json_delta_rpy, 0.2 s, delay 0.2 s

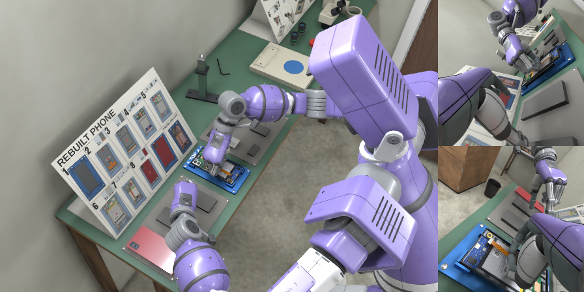R 499 37 20, 0 3 -100, -4 100 3, 0, tips 18 36 106, 19 53 108, 7 44 67, -10 42 59. L 520 194 58, 47 -27 -84, -31 84 -44, 55, tips 15 1 125, 15 -94 126, 6 -44 74, -10 -40 66. Base. Camera 87 708 1159, 32 -52 -79, -85 -53 0

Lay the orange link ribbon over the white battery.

{}
